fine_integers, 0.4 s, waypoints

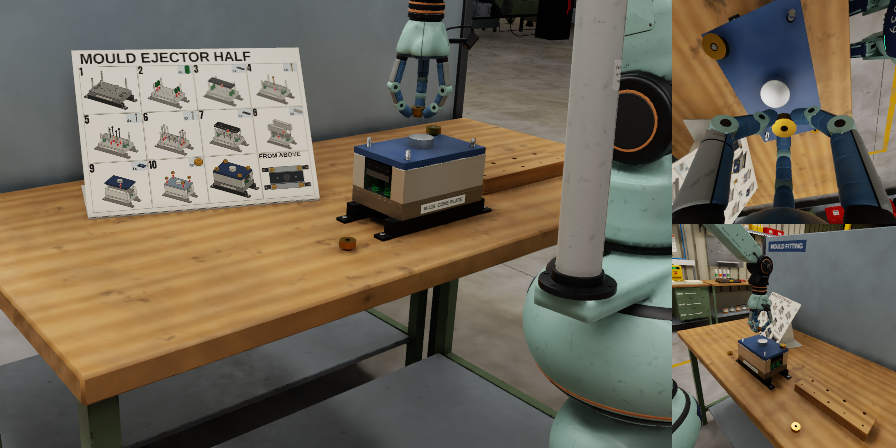R 396 25 1100, 0 1 -100, -66 75 1, 19, tips 0 -16 144, 15 8 144, -17 9 145. Base. Camera -540 973 1380, 72 -60 -35, -63 -78 4
39585,2466,110021,11116,-29378,-109,1933,0,-1644,14445,1519,831,14436,-1685,929,14511,0,0,0

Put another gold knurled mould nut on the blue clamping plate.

36022,-4865,109026,14482,-27800,-9,497,0,740,12965,-1579,-672,12236,1616,-971,11911,-2,3,1
